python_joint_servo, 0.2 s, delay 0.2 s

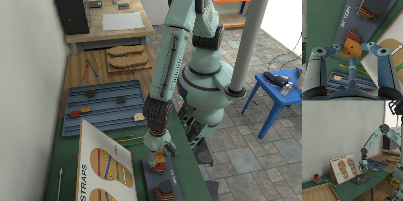R joints -48 40 101 -4 36 58, 331 390 100, -1 2 -100, 99 -11 -1, 44, tips 0 -32 146, 27 15 146, -23 13 146. Torso joints 311. Base. Camera 460 800 797, -18 -70 -69, -97 24 0
arm.servo_j([-0.840, 0.690, 1.764, -0.078, 0.620, 1.008])
arm.gripper.move(0.044)
arm.move_thumb(0.000, -0.032, 0.146)
arm.move_index(0.027, 0.015, 0.146)
arm.move_middle(-0.023, 0.013, 0.146)
torso.move(0.311)
base.move(0.000, 0.000, 0.000)

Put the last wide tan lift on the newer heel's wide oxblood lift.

arm.servo_j([-0.838, 0.726, 1.761, -0.081, 0.586, 1.010])
arm.gripper.move(0.029)
arm.move_thumb(0.000, -0.012, 0.138)
arm.move_index(0.004, -0.002, 0.134)
arm.move_middle(-0.002, -0.002, 0.135)
